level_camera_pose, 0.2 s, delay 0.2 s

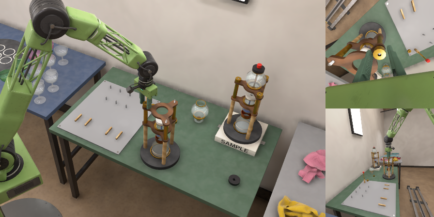R -37 1237 1302, 0 100 0, -67 0 74, 38. Base. Camera 1556, 2 69 72, 100 -4 0
R491809575500600500433500574038 B500500500

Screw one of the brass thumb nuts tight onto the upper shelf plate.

R491809575500600500401500516038
